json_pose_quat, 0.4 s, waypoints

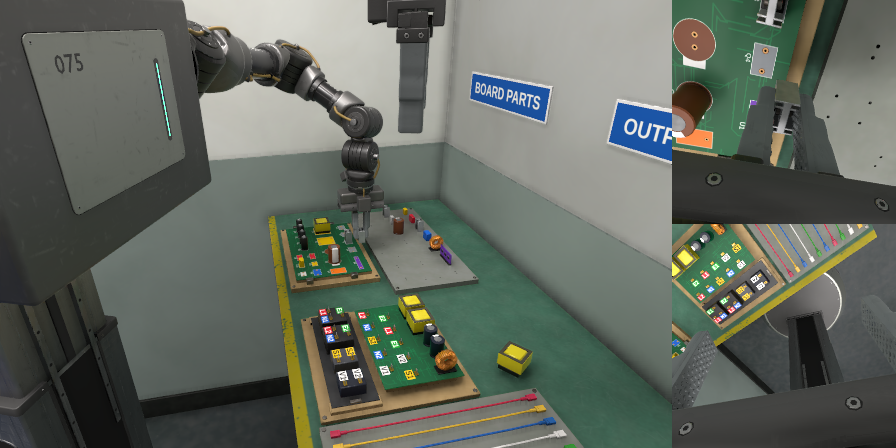R 457 8 488, 0 0 -100, 0 -100 0, 110. L 314 571 68, 0 0 -100, 92 38 0, 15. Base. Camera 473 -439 564, -20 89 -42, 98 20 -3
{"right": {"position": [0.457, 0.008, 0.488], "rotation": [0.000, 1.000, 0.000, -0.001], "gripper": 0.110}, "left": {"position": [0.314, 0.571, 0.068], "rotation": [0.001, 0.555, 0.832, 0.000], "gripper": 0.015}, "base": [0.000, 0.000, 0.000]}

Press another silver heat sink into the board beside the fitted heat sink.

{"right": {"rotation": [0.000, 1.000, 0.000, 0.000]}, "left": {"position": [0.290, 0.574, 0.049], "rotation": [0.001, 0.555, 0.832, -0.001], "gripper": 0.000}}
